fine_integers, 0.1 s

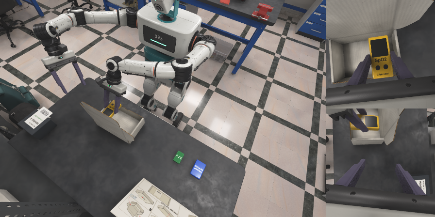R 580 -237 207, 24 36 -90, 96 -22 17, 86. L 549 -54 110, 42 0 -91, 1 -100 0, 55. Base. Camera 809 375 847, -48 -22 -85, -50 86 6
57965,-23728,20664,-22624,-18785,-6443,8577,54874,-5365,11050,-30664,-170,-6757,5549,0,0,0

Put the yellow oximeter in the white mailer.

57957,-23781,20649,-22622,-18777,-6448,8577,54959,-5311,10850,-30664,-178,-6763,4954,1,2,2
